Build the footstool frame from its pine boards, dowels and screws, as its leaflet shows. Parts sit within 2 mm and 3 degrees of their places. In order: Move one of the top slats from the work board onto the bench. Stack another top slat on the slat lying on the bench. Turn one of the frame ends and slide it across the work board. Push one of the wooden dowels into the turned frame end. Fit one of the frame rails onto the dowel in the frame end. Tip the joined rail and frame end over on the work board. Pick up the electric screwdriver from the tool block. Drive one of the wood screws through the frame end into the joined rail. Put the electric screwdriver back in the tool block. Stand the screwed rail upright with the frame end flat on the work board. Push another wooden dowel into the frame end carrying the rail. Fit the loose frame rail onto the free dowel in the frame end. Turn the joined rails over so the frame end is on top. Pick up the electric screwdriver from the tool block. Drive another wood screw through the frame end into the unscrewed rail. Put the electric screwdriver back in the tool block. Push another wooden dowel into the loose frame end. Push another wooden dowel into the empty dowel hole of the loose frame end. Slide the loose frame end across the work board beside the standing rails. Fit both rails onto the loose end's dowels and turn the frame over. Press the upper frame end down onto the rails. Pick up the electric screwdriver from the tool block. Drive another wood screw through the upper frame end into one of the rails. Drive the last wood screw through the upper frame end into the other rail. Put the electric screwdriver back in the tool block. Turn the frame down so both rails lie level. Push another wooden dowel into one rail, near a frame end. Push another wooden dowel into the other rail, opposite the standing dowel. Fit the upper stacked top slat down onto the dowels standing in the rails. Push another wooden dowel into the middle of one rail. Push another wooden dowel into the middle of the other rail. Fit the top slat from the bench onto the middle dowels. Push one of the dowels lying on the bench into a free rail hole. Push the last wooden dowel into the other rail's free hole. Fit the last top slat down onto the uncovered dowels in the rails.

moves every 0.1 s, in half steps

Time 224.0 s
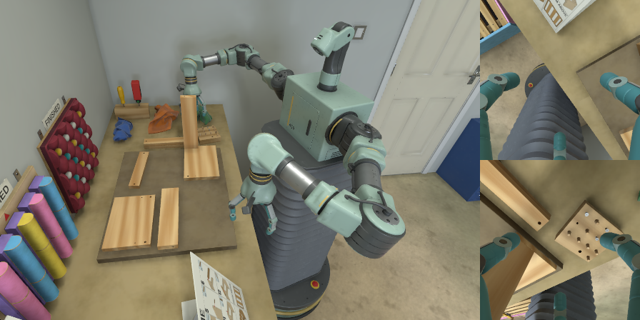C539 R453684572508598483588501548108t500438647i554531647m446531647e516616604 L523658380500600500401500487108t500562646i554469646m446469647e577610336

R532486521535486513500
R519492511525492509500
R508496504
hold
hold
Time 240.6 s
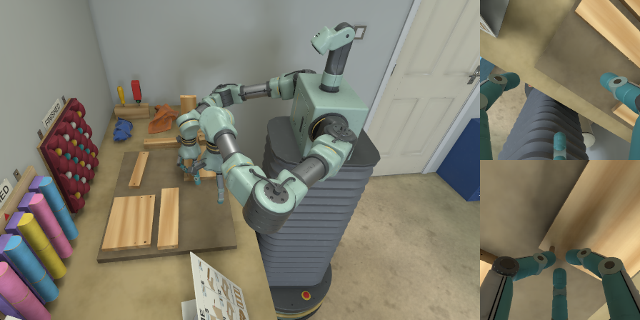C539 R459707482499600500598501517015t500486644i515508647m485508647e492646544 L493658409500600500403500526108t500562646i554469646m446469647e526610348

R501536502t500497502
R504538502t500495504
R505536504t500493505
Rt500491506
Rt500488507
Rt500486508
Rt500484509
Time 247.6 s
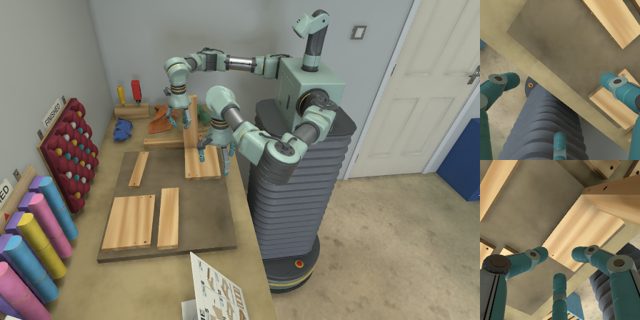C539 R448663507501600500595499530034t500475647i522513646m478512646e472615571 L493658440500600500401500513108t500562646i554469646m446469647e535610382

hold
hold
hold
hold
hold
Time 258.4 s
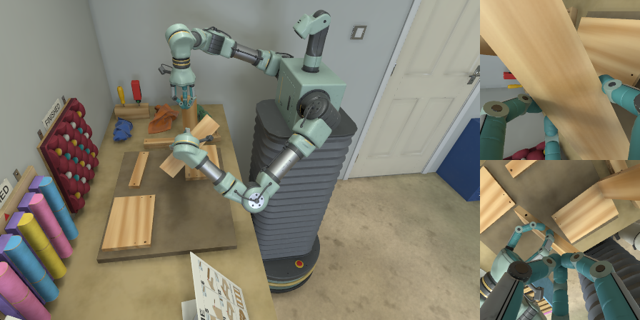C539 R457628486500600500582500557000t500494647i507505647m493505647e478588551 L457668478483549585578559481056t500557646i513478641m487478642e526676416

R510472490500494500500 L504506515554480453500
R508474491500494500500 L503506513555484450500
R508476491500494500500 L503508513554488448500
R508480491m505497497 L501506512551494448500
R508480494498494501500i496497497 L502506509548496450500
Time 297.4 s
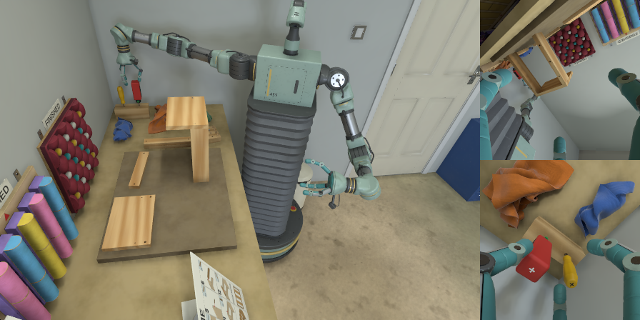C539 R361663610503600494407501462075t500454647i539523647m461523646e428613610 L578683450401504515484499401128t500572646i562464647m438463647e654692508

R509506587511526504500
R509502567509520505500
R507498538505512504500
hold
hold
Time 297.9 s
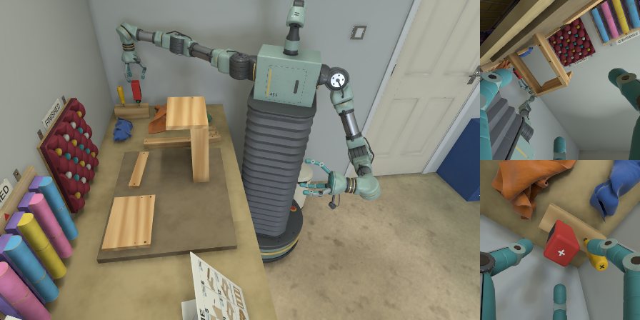C539 R362664624500600500403500476075t500454647i539523647m461523646e431613614 L578683450401503515484499401128t500572646i562464647m438463647e654692508

hold
hold
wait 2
R506496501
hold
hold
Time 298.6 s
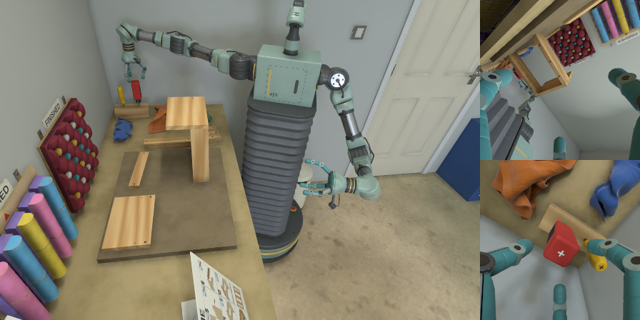C539 R362664624500600500403500476075t500454647i539523647m461523646e431613615 L578683450401503515484499401128t500572646i562464647m438463647e654692508

hold
R501516502
R503536500
R503562500500502500500
R504578502
R504586502
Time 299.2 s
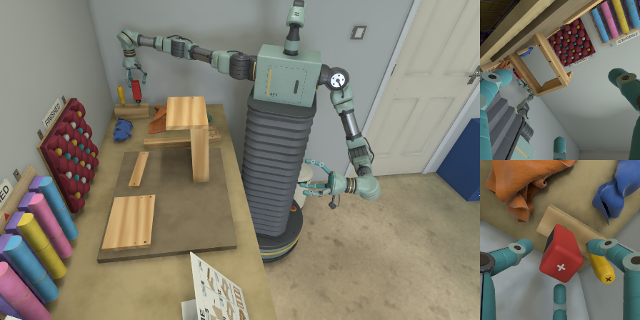C539 R362673623500600500403500477075t500454647i539523647m461523646e432618616 L578683450401504515484499401128t500572646i562464647m438463647e654692508

R504588502
R504576502
R504562502
R503544500
R501530502
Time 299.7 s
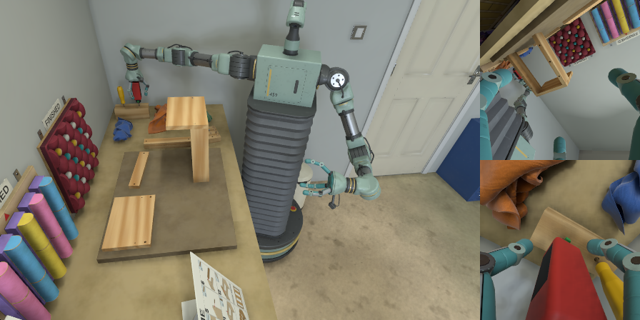C539 R362690624500600500403500477075t500454647i539523647m461523646e432628615 L578683450401504515484499401128t500572646i562464647m438463647e654692508

R501516502
hold
hold
hold
hold
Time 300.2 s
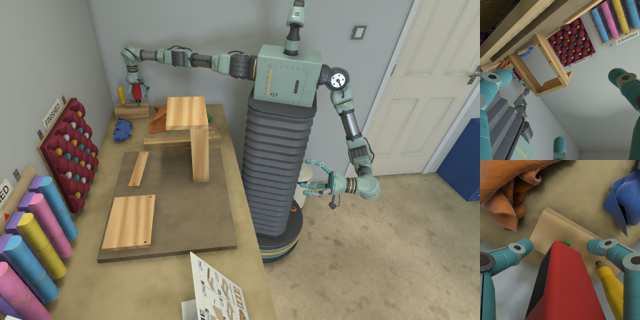C539 R362692623500600500403500477075t500454647i539523647m461523646e431629614 L578683450401503515484499401128t500572646i562464647m438463647e654692508

Rt500502500i499499500m501499500
Rt500505500i496497500m504498500
Rt500505500
Rt500506500i496498500m504498500
Rt500506500i495498500m504498500
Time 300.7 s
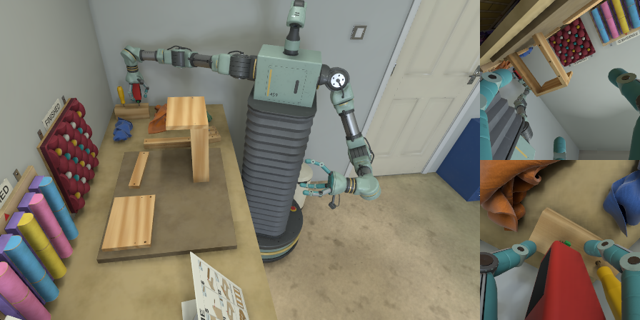C539 R362692623500600500403500477066t500459647i536520647m464521646e431629614 L578683450401503515484499401128t500572646i562464647m438463647e654692508

Rt500506500i495498500m504498500
Rt500506500i495497500m504498500
Rt500506500i495497500m504498500
Rt500506500i495497500m504498500
Rt500506500i495497500m504497500
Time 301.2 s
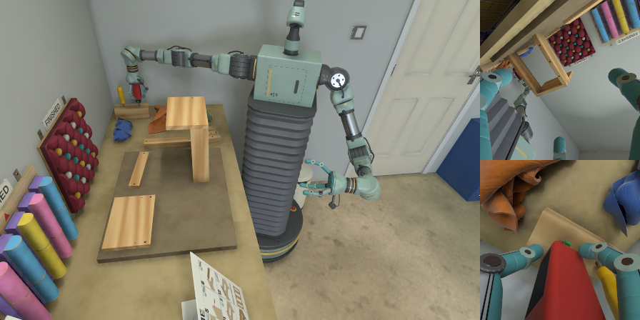C539 R362692623500600500403500477051t500469647i529517647m469518647e431629614 L578683450401503515484499401128t500572646i562464647m438463647e654692508

Rt500506500i499500500m504497500
Rt500506499m504497500
Rt500501499i500500499m504498500
Rm504498500
Rt500506498i493496498m505498498
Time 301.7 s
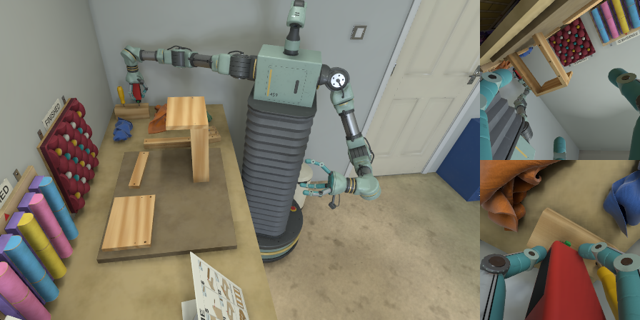C539 R362692623500600500403500477045t500473647i529517647m473515647e431629614 L578683450401503515484499401128t500572646i562464647m438463647e654692508

Rt500512497i487492496m510494496
Rt500516494i481489493m516491493
hold
hold
hold
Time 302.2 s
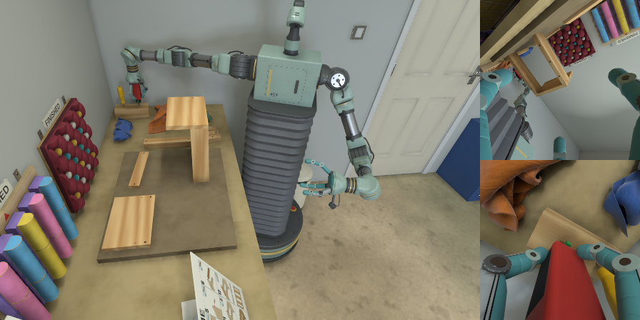C539 R362692623500600500403500477041t500475646i527516646m475514646e431629614 L578683450401503515484499401128t500572646i562464647m438463647e654692508

Rt500517493i479488491m519489491
Rt500526487i468482482m530483482
Rt500529484i464480478m534481478
Rt500529484i464480478
hold
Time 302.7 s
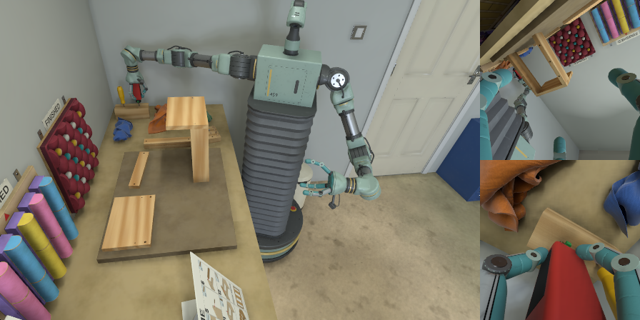C539 R362692623500600500403500477039t500476646i527515646m475513646e431629614 L578683450401503515484499401128t500572646i562464647m438463647e654692508

hold
R502482503
R502462503t500536478i457476468m541477468
R502436503t500537476i455475465m543477465
R502416503t500537475i455475464
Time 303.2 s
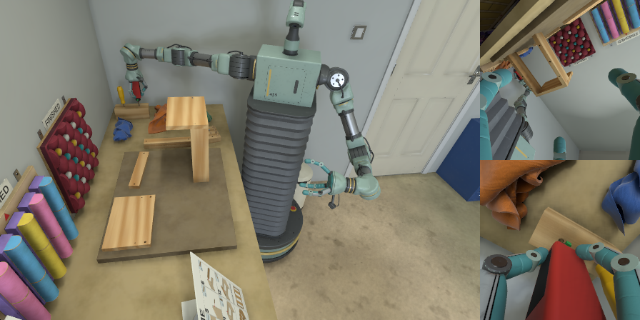C539 R362688624501600500403501477038t500476646i527515646m476513646e432627615 L578683450401504516484499401128t500572646i562464647m438463647e654692508

R503406500e501454504
R503408500
R503424500
R501442502
R503462500
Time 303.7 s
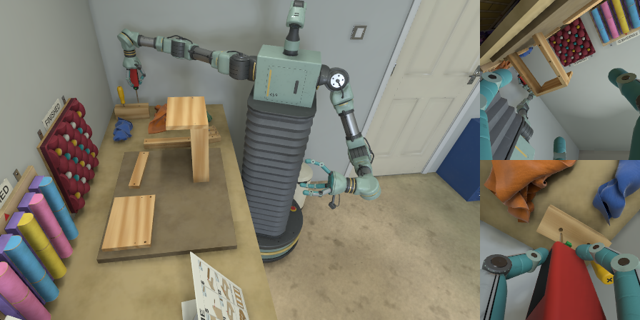C539 R362672624500600500403500477038t500476646i527515646m476513646e432617616 L578683450401504515484499401128t500572646i562464647m438463647e654692508

hold
hold
hold
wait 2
R515500493505496494500
R530504480510490487500
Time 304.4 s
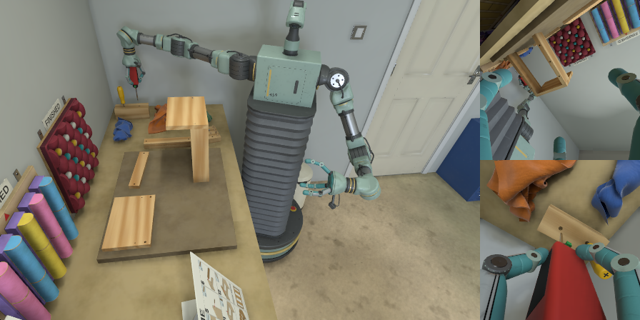C539 R362669623501600500403501476038t500476646i527515646m476513646e432616616 L578683450401504515484499401128t500572646i562464647m438463647e654692508

R552512457516486475500
R572516436520484467500
R591520419522482460500
R603520407521480458500
R609516403516478462500
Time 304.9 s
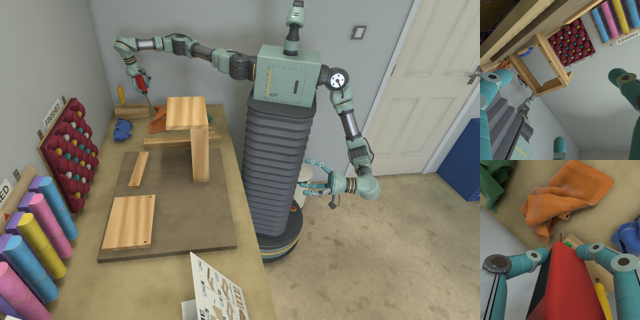C539 R378673610523596517410528467038t500477646i527515646m476513646e433614617 L578683450401504515484499401128t500572646i562464647m438463647e654692508

R611510401510476467500
R611504399500472474500t500536476m544477464
R611498399494470479500
R610492397486466485500
R607484397481464495500
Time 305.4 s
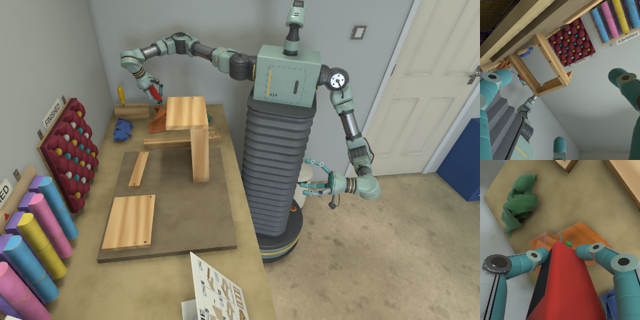C539 R400675590536590526424544452038t500477646i527515646m476513646e434612618 L578683450401504515484499401128t500572646i562464647m438463647e654692508

R605476393472458504500
R602468393467454513500e511540517 Le499498498
R594462402462448522500
R582458413460448531500
R564460430463452531500
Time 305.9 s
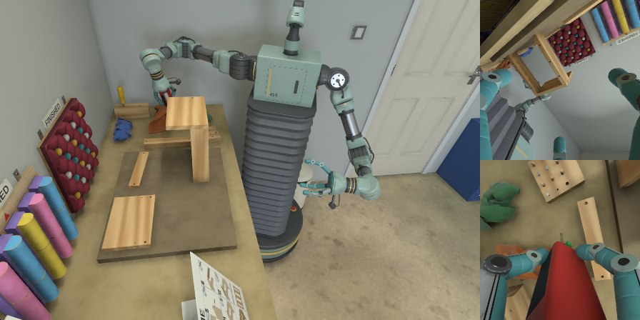C539 R423670565519597515447523418038t500477646i527515646m476513646e436619622 L578683450401504516484499401128t500572646i562464647m438463647e654692508

R550464446468458530500
R530472464477468523500
R517480479484476515500
R508488491492486509500
hold
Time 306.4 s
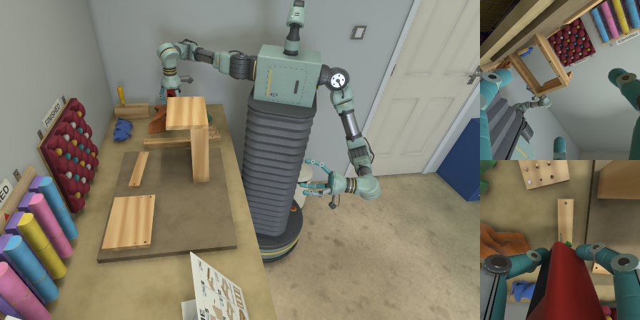C539 R430665557500600501467501406038t500476646i527515646m476513646e438623624 L578683450401504515484499401128t500572646i562464647m438463647e654692508

R503494500
R503494500499500498500
hold
hold
R501496502
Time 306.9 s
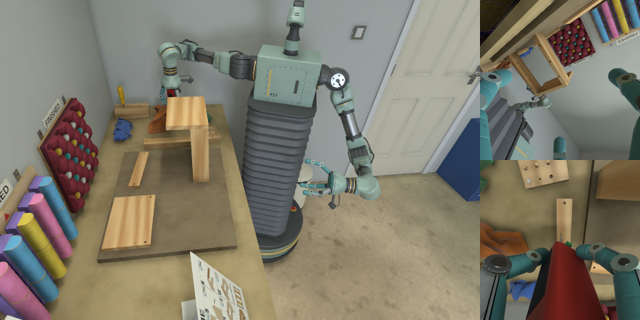C539 R430665556500600500467500406038t500476646i527515646m476513646e438623624 L578683450401504515484499401128t500572646i562464647m438463647e654692508

B501502495
B503506487
B507510476
Rt500536477i454476464m544478464 B510515466
B512519456
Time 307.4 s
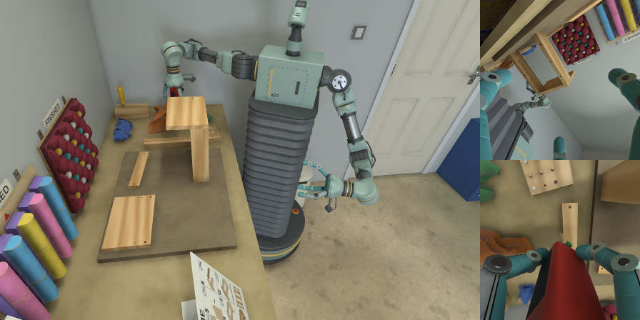C539 R433665563501600500460500408038t500477646i526515646m476513646e444623628 L573683445403504522477499403128t500572646i562464647m438463647e653692500

B514522447
B517525439
B520528432
B522531426
B523533420
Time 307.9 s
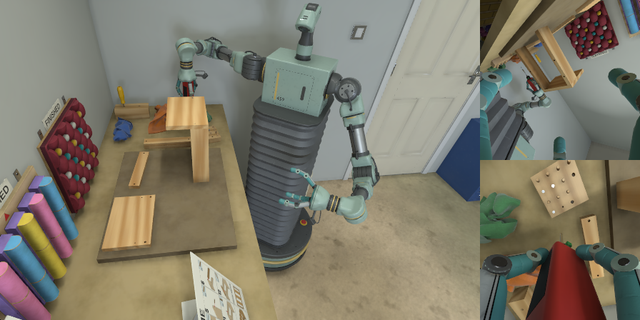C539 R446665580500600500441500419038t500477646i526515646m476513646e470623641 L557683434410504544456499410128t500572646i562464647m438463647e647692471

B524535416
B525536413
B526536412
B526536411
B526536412
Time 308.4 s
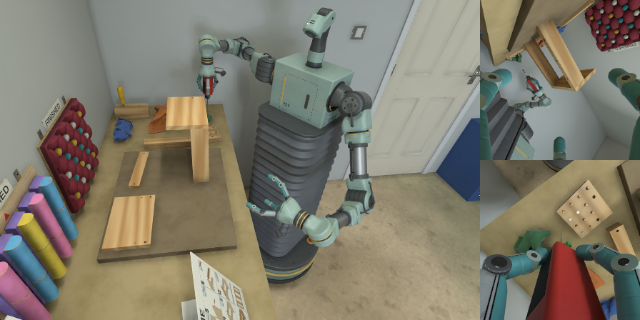C539 R470665597500600500419500441038t500477646i526515646m476513646e511623648 L532683425428503569431499428128t500572646i562464647m438463647e629692434

B525535415
B524533418
B522531423
B521530428
B518527435
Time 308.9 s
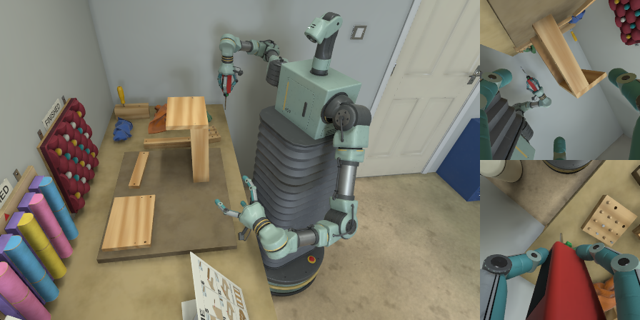C539 R494665607500600500406500465038t500477646i526515646m476513646e549623644 L508683424449503586414499449128t500572646i562464647m438463647e603692405

B516524443
R503496500 B513520452
B511517461
B508512470
B505508481
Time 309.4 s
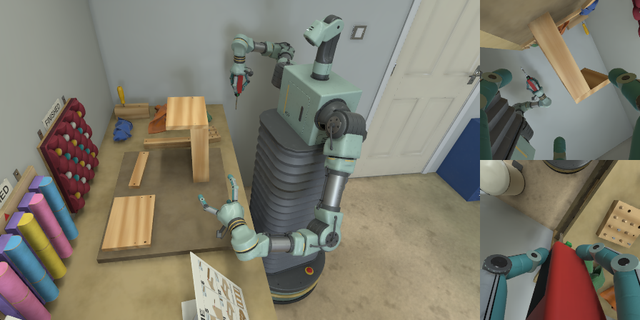C539 R508665608500600500402500479038t500477646i526515646m476513646e570623637 L495683426462503592408499462128t500572646i562464647m438463647e585692393

B502504491
hold
hold
hold
hold
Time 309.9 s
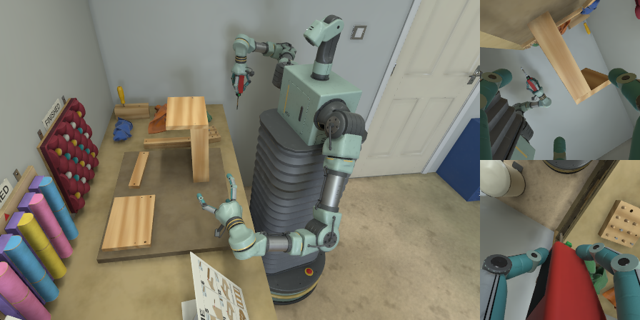C539 R509665609500600500402500479038t500477646i526515646m476513646e572623637 L494683427462504593407499462128t500572646i562464647m438463647e583692392

hold
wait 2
Rt500536478i454476463m545479463
hold
hold
R490494490500490500500
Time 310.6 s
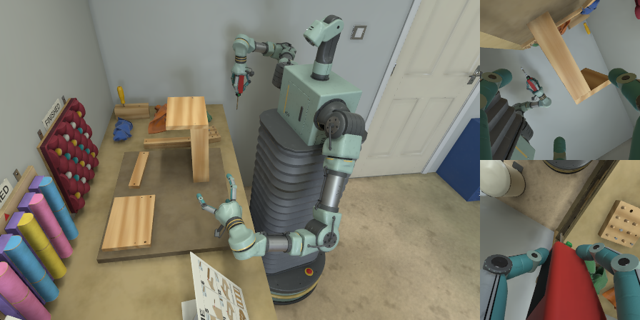C539 R509665609500600500402500479038t500477646i527515646m476514646e571623637 L494683427462504593407499462128t500572646i562464647m438463647e583692392

R474492477500478500500
R443490456500462500500
R417492435500452500500
R393494418502444499500
R383500411502440499500
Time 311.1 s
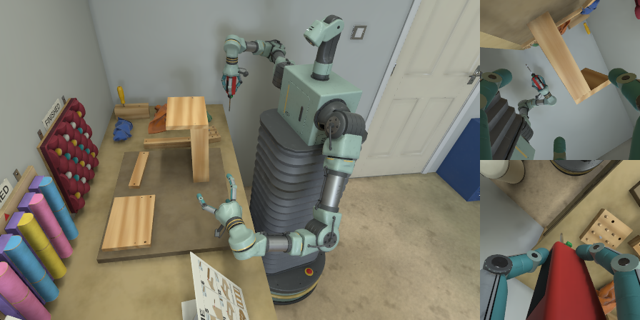C539 R496665599501600500411501453038t500477646i527515646m476514646e552620637 L494683427462504593407499462128t500572646i562464647m438463647e583692392

R382510410500440500500
R389522416497442500500
R412534432498450501500
R439544451500460500500
R469546473500476500500
